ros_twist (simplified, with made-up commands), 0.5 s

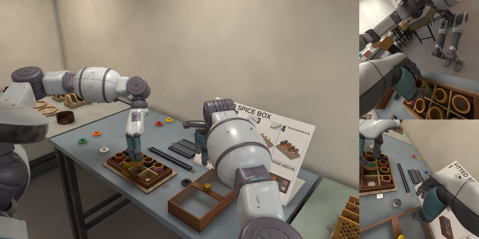R 773 110 944, 0 0 -100, 45 89 1, 52, tips 21 22 154, 34 94 155, 9 94 155. L 583 297 916, 1 -1 -100, 46 89 0, 33, tips 22 -31 153, 30 -83 155, 6 -86 154. Base. Camera 238 -608 1511, 47 77 -43, 86 -51 1

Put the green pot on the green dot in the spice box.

right_twist: {linear: {x: 0.000, y: 0.000, z: 0.000}, angular: {x: 0.00, y: 0.00, z: 0.00}}
right_gripper: {position: 0.052}
right_thumb: {thumb_x: 0.000, thumb_y: 0.000, thumb_z: 0.000}
right_index: {index_x: 0.000, index_y: 0.000, index_z: 0.000}
right_middle: {middle_x: 0.000, middle_y: 0.000, middle_z: 0.000}
left_twist: {linear: {x: -0.002, y: 0.000, z: -0.065}, angular: {x: 0.00, y: 0.00, z: 0.00}}
left_gripper: {position: 0.018}
left_thumb: {thumb_x: 0.000, thumb_y: 0.000, thumb_z: 0.000}
left_index: {index_x: 0.000, index_y: 0.000, index_z: 0.000}
left_middle: {middle_x: 0.000, middle_y: 0.000, middle_z: 0.000}
cmd_vel: {linear: {x: 0.000, y: 0.000}, angular: {z: 0.000}}
